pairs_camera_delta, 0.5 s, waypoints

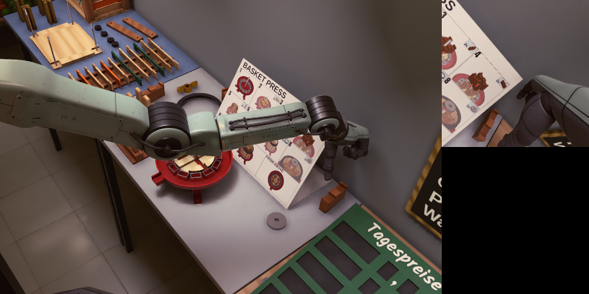R 322 40 1255, 11 78 62, 73 -49 48, 71, tips 19 -5 149, 19 117 150, 8 52 89, -13 48 79. Base. Camera 1103, 0 -70 -72

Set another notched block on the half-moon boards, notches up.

position x=+0 y=+75 z=+76 grip=-1 thumb thumb_x=+0 thumb_y=+1 thumb_z=+0 index index_x=+0 index_y=-1 index_z=+0 middle middle_x=+0 middle_y=+0 middle_z=+0 ring ring_x=+0 ring_y=+0 ring_z=-1 | base forward=+0 left=+0 turn_left=+0.0
